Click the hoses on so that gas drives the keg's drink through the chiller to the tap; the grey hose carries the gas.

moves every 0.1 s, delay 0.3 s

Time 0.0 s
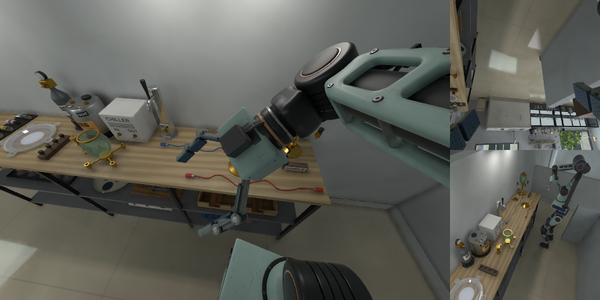C549 R484570283428566480539516409138e539506210 E520549

hold
B500501500
B500503501
B500506502
B501509503
B501513504
B501516505
B501518505
B501520506
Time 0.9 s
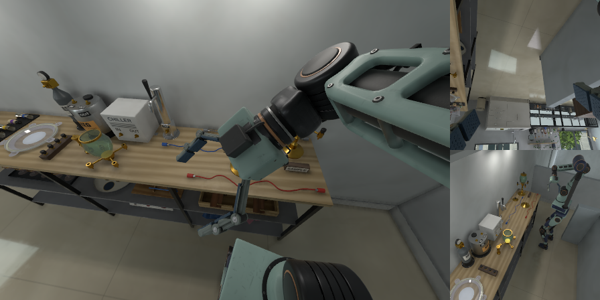C549 R484570283428566480539516409138e538506211 E520549

B501523507
B501526508
B501528509
B501530510
B502532510
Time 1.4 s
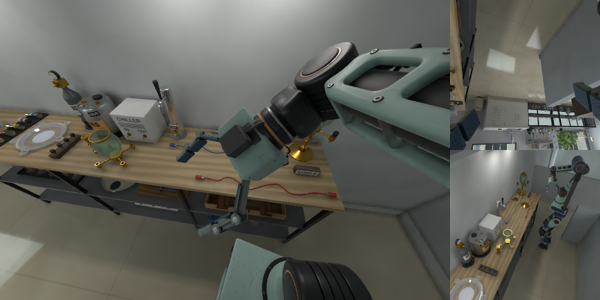C549 R484570283428566480539516409138e539506210 E520549

B502534510
B502536511
B501536511
B501537512
B502538512
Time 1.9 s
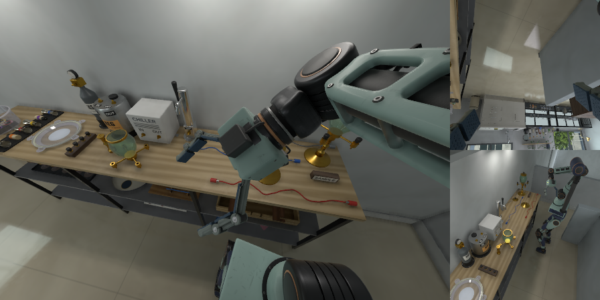C549 R484570283428566480539516409138e539506210 E520549

B502539512
B502539512
B502539512
B502539512
B502539512
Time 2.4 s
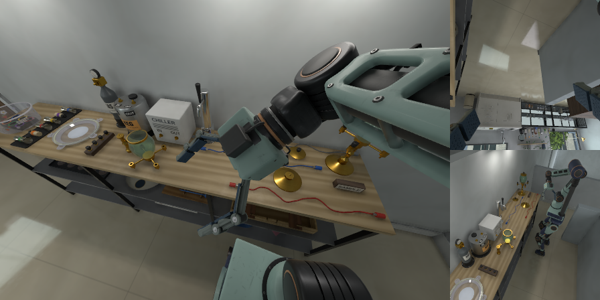C549 R484570283428566480539516409138e539506210 E520549

B502538512
B501537511
B501536511
B502534511
B502533510
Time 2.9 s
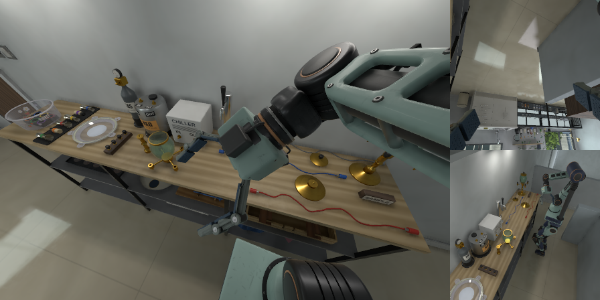C549 R484570283428566480539516409138e539506210 E520549

B501531509
B501529509
B501527509
B502525508
B501522506
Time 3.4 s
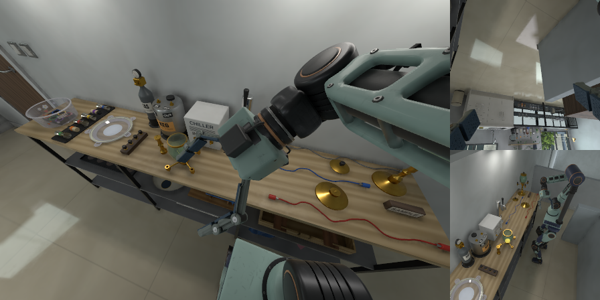C549 R484570283428566480539516409138e539506210 E520549

B501519506
B501516505
B501513504
B501511503
B500508503
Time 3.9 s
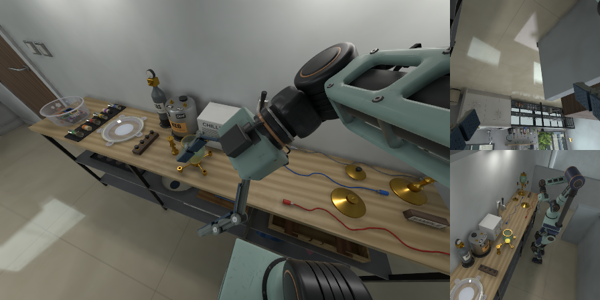C549 R484570283428566480539516409138e539506211 E520549

B500505502
hold
hold
hold
hold
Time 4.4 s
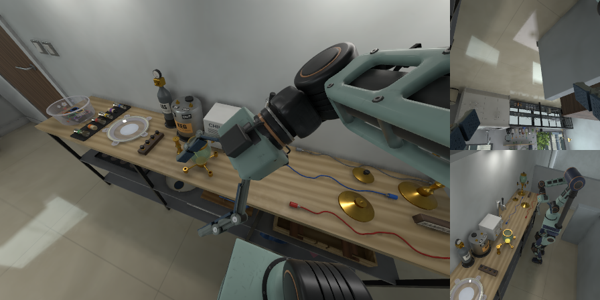C549 R484570283428566480539516409138e539506210 E520549

hold
E497500
E478498
E449496
E422495
E411494
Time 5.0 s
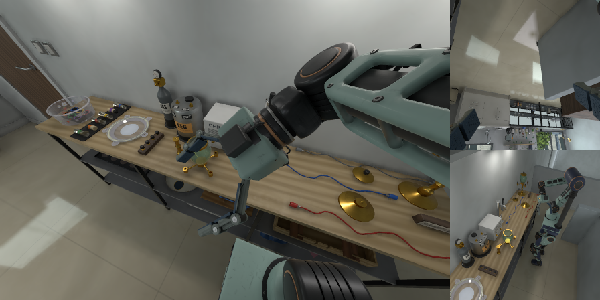C549 R484570283428566480540516410138e539506210 E520549

E423495
hold
hold
hold
hold
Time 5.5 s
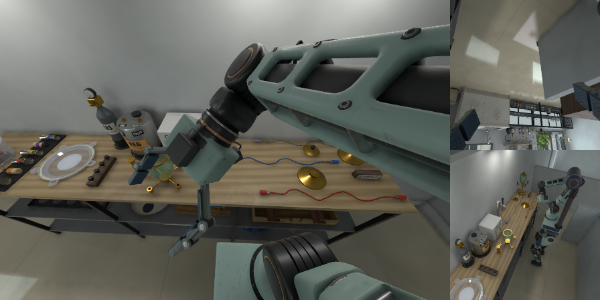C547 R465570272441566454571516431138e544506226 E498547

hold
hold
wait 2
Re510499506
Re518499511
Re520499512
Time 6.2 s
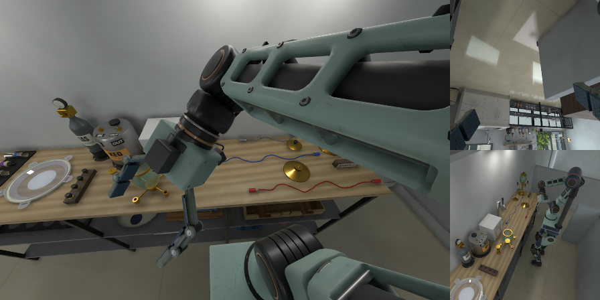C547 R463570270443566451574516435138e544506228 E495547

Re519500512
Re519500512
R500500501e518501513
Re518501513
Re518502513
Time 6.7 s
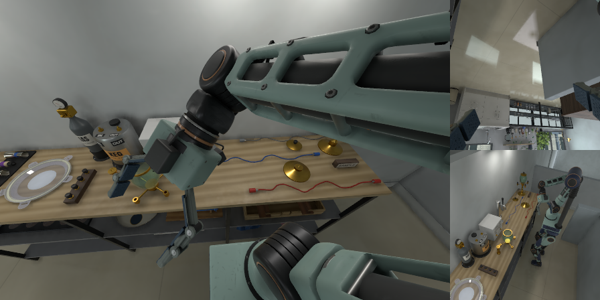C547 R463570270443566451574515435138e554506234 E495547

Re518502514
Re518503515
Re518503515
Re518504516
Re517504517
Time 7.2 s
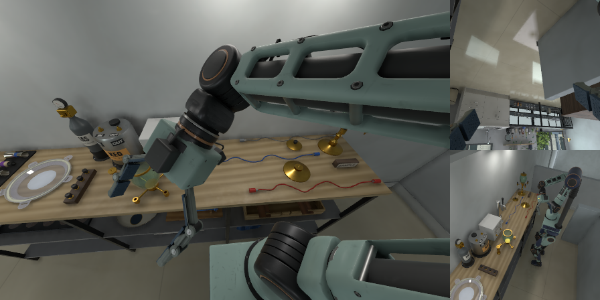C547 R463570270443567451574515435138e561507240 E495547

R500499501500500501500e517505518
R500499502499499500484e513504520
R498495511498494498500e489493525
R495489523497487496500
R493486530497483495500
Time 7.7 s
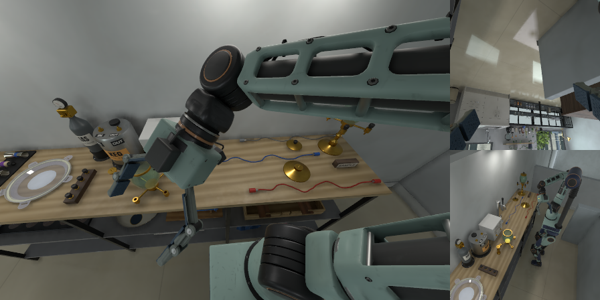C547 R463570270443566451574516435138e571509250 E495547

R493485531496482494500
R492487530496482494500
R490491530496482495500
R486495530497483496500
R484500529500484497500
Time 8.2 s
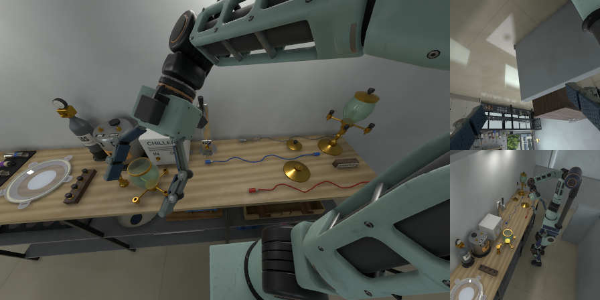C547 R461564284464567435590506456122e547501263 E495547

R504497500500500501500
hold
hold
R501500499
hold
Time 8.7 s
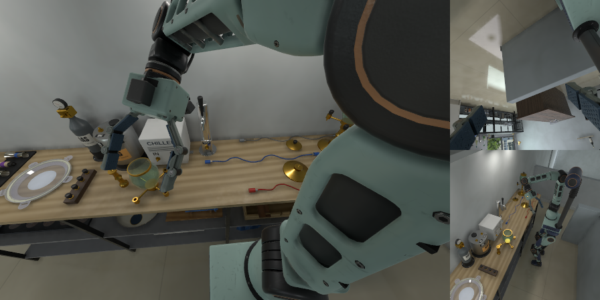C547 R459562289473566430594502467122e527500267 E495547

hold
hold
R500501501501500500500
R500502503
R500503505501501500500
R500504506502502500500
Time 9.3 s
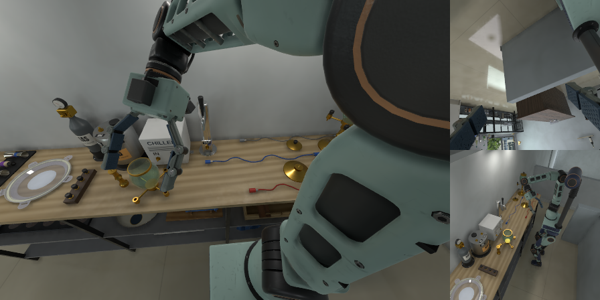C547 R459562289473566429594502467122e527500267 E495547

R501504507
R501504508502502499500
R500506509503502499500
R501506510503502500500
R502506511503502500500
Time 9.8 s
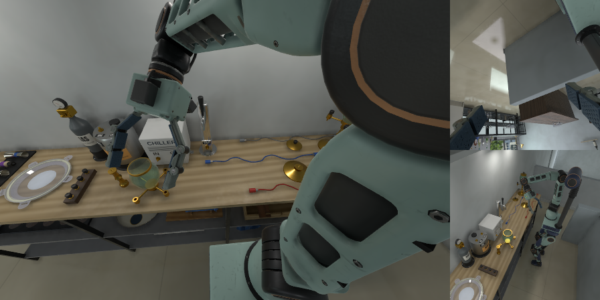C547 R459564292472568432594503465122e526500267 E495547

R502507513503503500500e502500504
R503508514503503500500e503500504
R504508516504503500500e503500504
R504508517504503500500e502500503
R504508515504503500500e501500503
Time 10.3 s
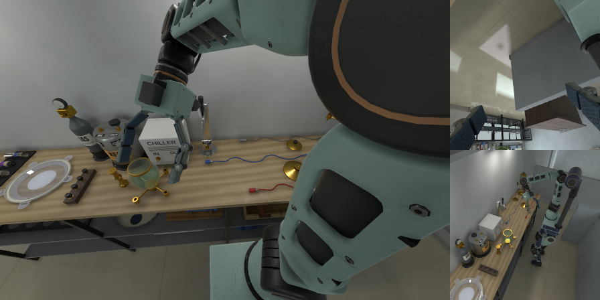C547 R460567298470571436592504461122e526500268 E495547

R504508515504503499500e501501503
R505508516504503499500e502501504
R505508517504503500500
R506507517504503501500
R506507516504503500500
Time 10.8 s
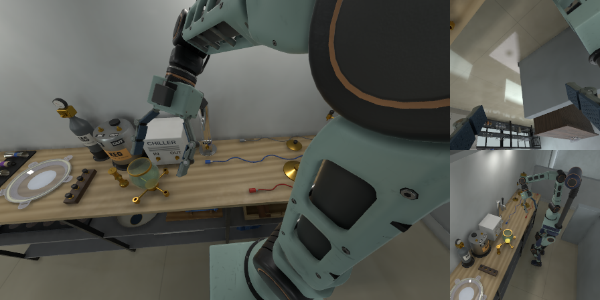C547 R462571306467575443590507457122e526501270 E495547

R507507517504503500500e504500504
R507506516504503500500e505500504
R508506517504503500500e505500503
R508505515504502500500e504500503
R507504514504502500500e504500502
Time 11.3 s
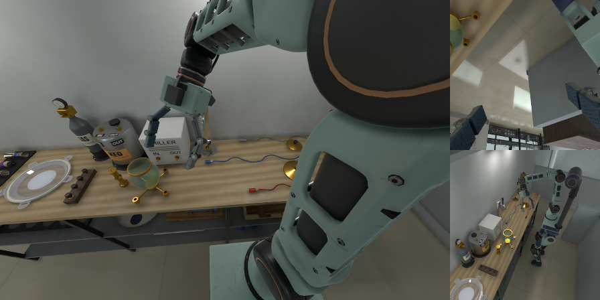C547 R465575315464578450588510453122e527501272 E495547

R507504514504503501500e504500501
R507504513504503501500e504500501
R506503511503502500500e504500501
R506502510503501500500e503500501
R505502510503501500500e503500501
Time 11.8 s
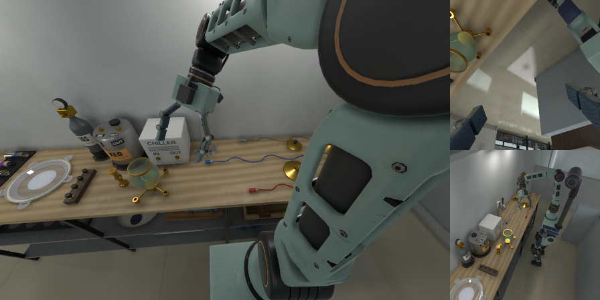C547 R469578324460582458585515449122e530501274 E495547

R505502508502502500500e503500501
R505502507502502500500e503500500
R504501506502501500500
R503500504
R501500503501500500500
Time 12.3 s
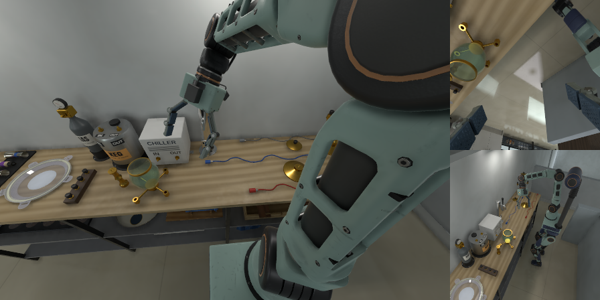C547 R472579329459583463583518448122e532501274 E495547

R501501502
hold
R500500500
hold
hold
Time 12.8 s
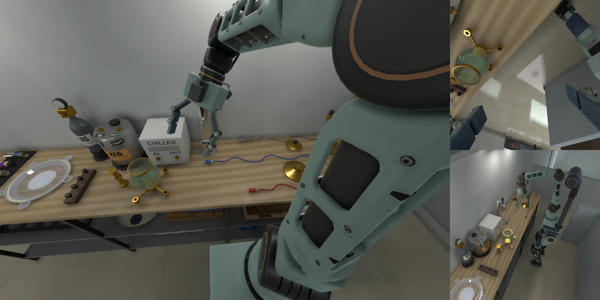C547 R473579331459584465583519447122e532501274 E495547

hold
R500501500
R499506502502497498500
R498514504505492496500
R496521507509487494500
R493526511512482492500
R488530515515478492500
R480532520518474493500e497508526
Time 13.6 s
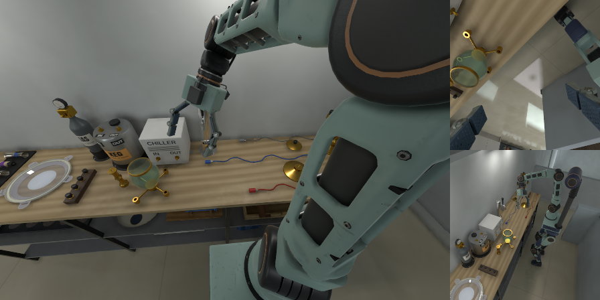C547 R473584332465587466588518455122e532502278 E495547

R471530521521470494500e494509528
R459527523523467496500e488510528
R447523520523465499500e483511526
R439518515522465502500e481512523
R434512508520467505500e481511519
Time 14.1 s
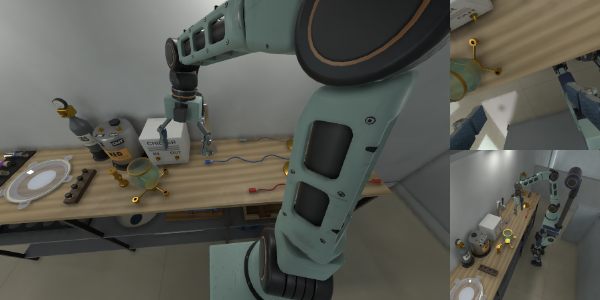C547 R464599340487598483599513500122e530505290 E495547

R434508500518469506500e481511516
R439504494516474507500e483510512
R448502491512479507500e486508508
R463500491508485505500e490505505
R478499494505491504500e495502503
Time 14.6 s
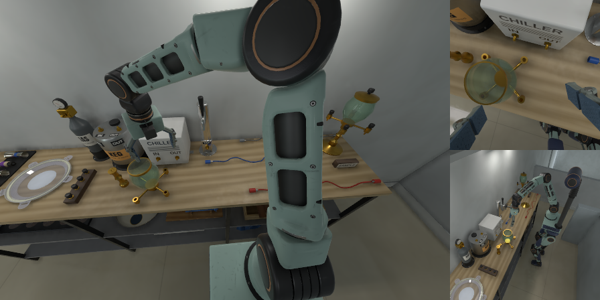C547 R429608345483597515575503566122e518513305 E495547

R492499498502496502500
hold
R501500500
hold
hold
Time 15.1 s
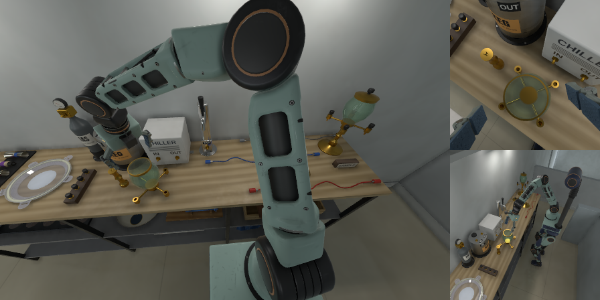C547 R415609342473594521560500580122e514515307 E495547

hold
R499521500
R497540499500501500500
R495542500
R495531502
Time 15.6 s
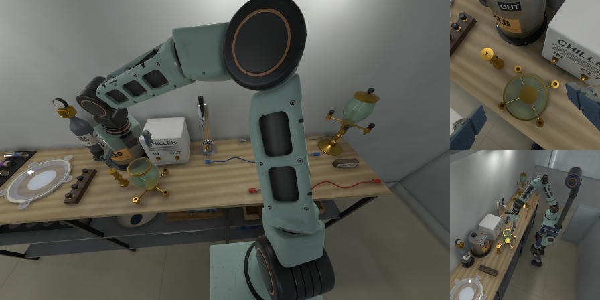C547 R415609342473594521560500580122e515515307 E495547

R495523503
R495517504
R497509502
hold
hold
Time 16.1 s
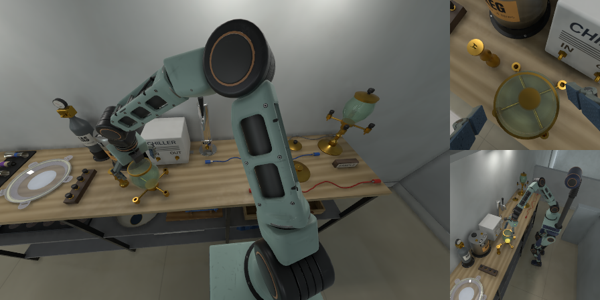C547 R412629343473594521561500579122e507521312 E495547

R500500500500500501466
hold
R501500500500500500500
hold
R500500500
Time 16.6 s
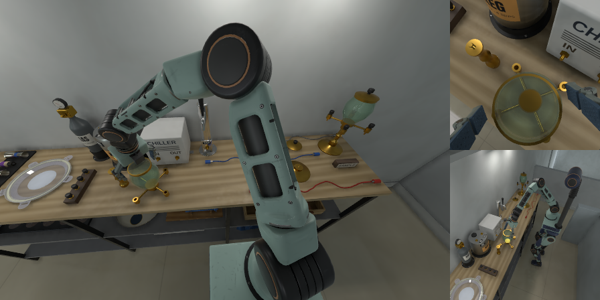C547 R412629343472594521561500579114e507521312 E495547

hold
hold
hold
hold
hold
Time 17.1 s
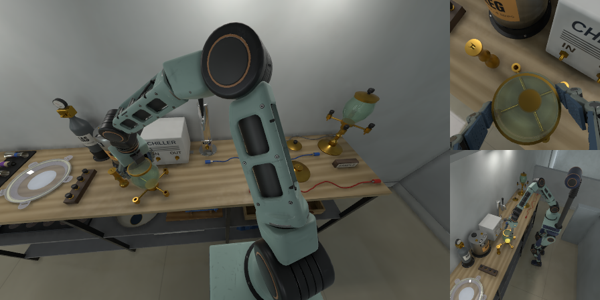C547 R412629343473594521561500579097e507521312 E495547

R499497499
R498494497
R495492492
R492491486
R491492482
R491496482
R494501488
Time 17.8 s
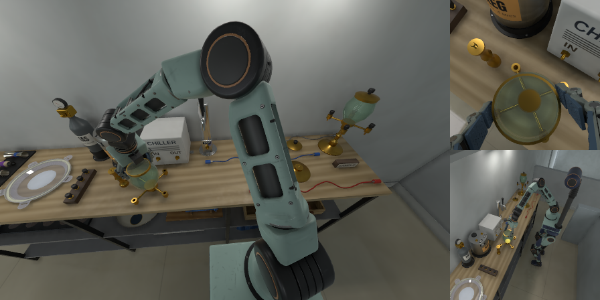C547 R411628341473594520561500579096e507521311 E495547

R497503494
R499502498
R500502499500500500526
hold
hold
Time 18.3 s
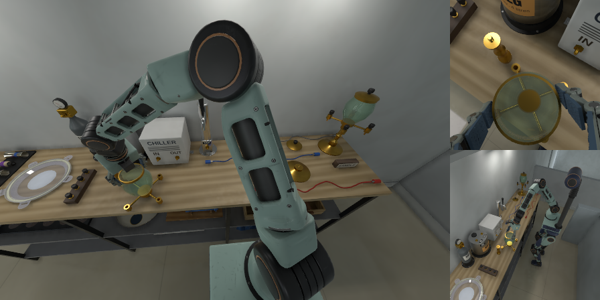C547 R407629334473594521561500579096e503521308 E495547

R501502500
hold
hold
R501498500
R503490498e507497499
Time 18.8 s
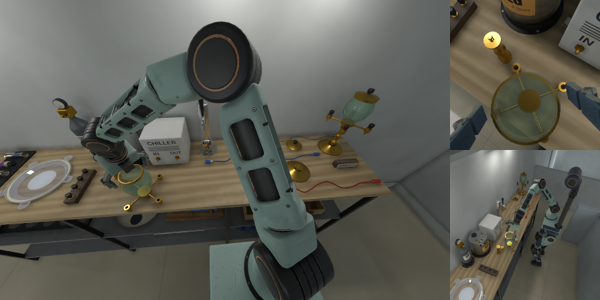C547 R407629334473594521561500579122e502521309 E495547

R506481495e512493495
R509472493e515488490
R509468493
R506479495
hold
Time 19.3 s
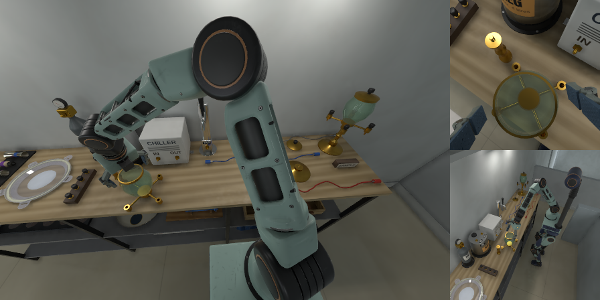C547 R408625333473594521561500579122e505519308 E495547

hold
hold
R516499507500497498460
R533498514501495495460
R546498518501493494460
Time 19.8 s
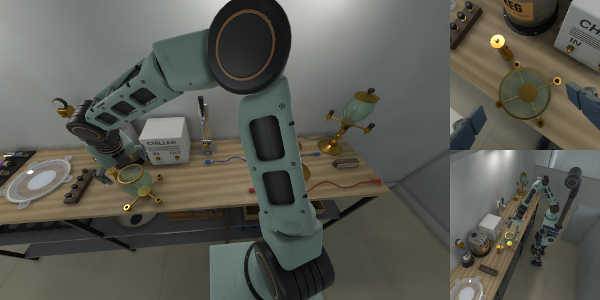C547 R411616331473594521561500579122e510515304 E495547

R550498519500492493460e531493498
R552498521500492493460e531495499
R552498522501492492460e529495496
R551498520501491492464
R551498520500491492500
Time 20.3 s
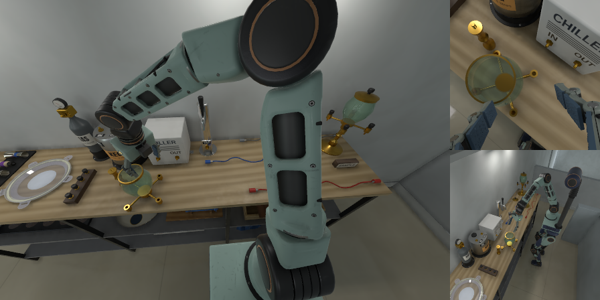C547 R429615339478596519552495585087e521512303 E495547

R552498521500492492500
R552498521501492492500
R552498521501492492500e522498494
R551499522501492493500
R550503525500492493500
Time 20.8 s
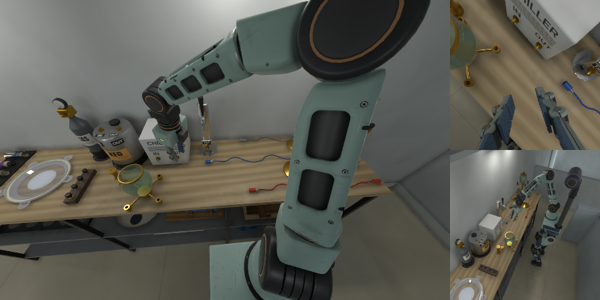C547 R457614350487598518536488592037e536509299 E495547

R548506527501492493500
R544510531501492497500
R541514534500493502500e533515515
R538519536500494506500
R534522538500494508500
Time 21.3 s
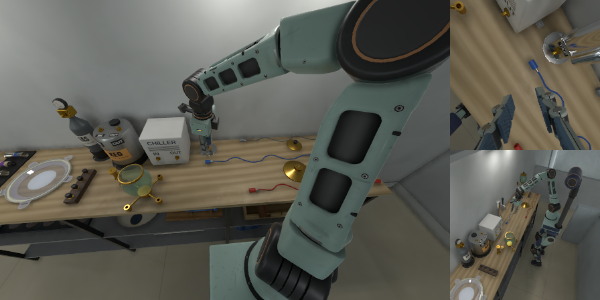C547 R484614363496598519519482597037e547509297 E495547

R530524538500493508500
R529525539501494507500
R529525540501494508500
R528524539500494508500
R528525539500494508500e529548522
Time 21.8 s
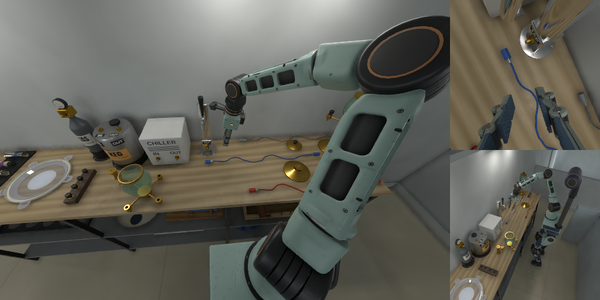C547 R505626386481597517507484598037e570526311 E495547

R528525539501494508500e525551521
R528525539501494507500e519550519
R527524538501494507500
R523521533501495507500
R518517526501496505500
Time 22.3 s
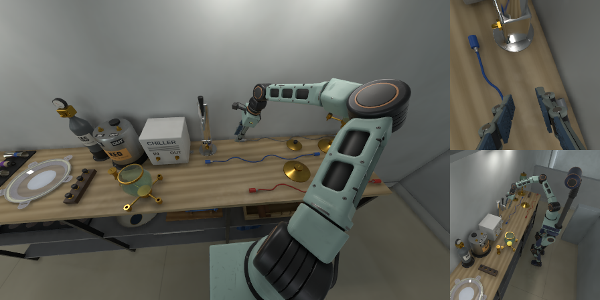C547 R521639408464592514498484599037e585553324 E495547

R510509515501498502500
hold
hold
hold
R500516507500500500500
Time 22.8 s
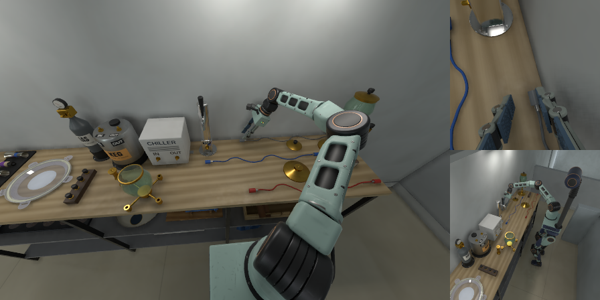C547 R531649421455588511492483598037e585569330 E495547

R499530513
R498533511
R499525504501500500500
R500518501
R500514500
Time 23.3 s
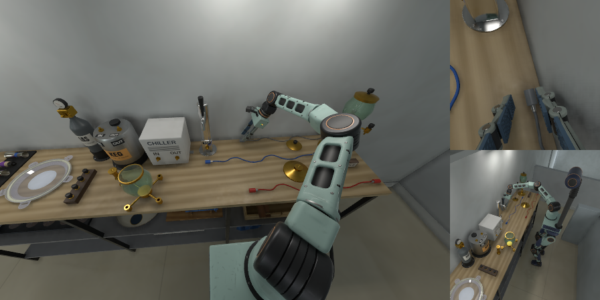C547 R530657424455588511492483598037e582575334 E495547

R500507500
R500503500
hold
hold
R501501500500500500490
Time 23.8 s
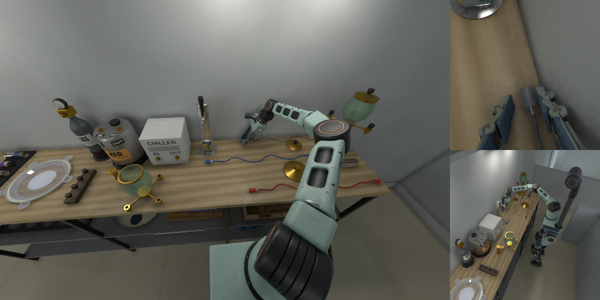C547 R530664425455588512492482598037e582578335 E495547

R503500500500500500463
hold
hold
hold
hold
hold
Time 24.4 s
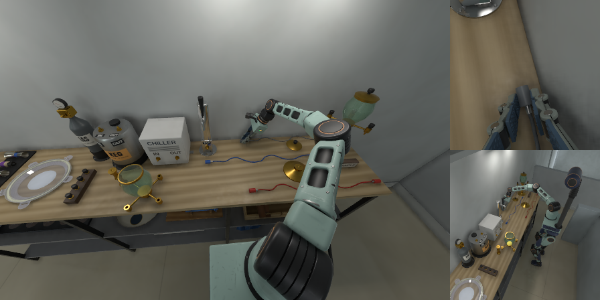C547 R531664425455588512492483598020e582578334 E495547

R500497500
R500482500501500500500
R498466500e503483494
R492454498502499499500e501475493
R486450497503498499500e500470491
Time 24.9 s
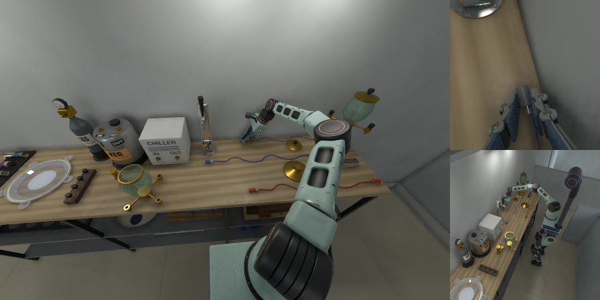C547 R531663425455588512492482598019e582578334 E495547

R482449496504498499500e498468491
R482452496504499499500e496470492
R489471497
hold
R500500501
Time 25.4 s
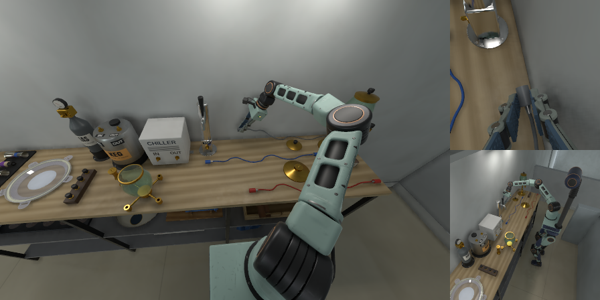C547 R525637424456588517490477597019e583564330 E495547

hold
R500500500
hold
hold
R492478498502499499500
R483456496503498499500
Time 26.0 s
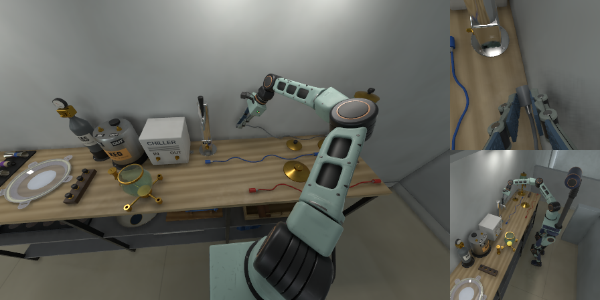C547 R523632423456588518490476596019e582559329 E495547

R479447494504498498500
R479450495504499499500
R480449496504499499500e489477492
R480449495504498499500
R480450495503498499500
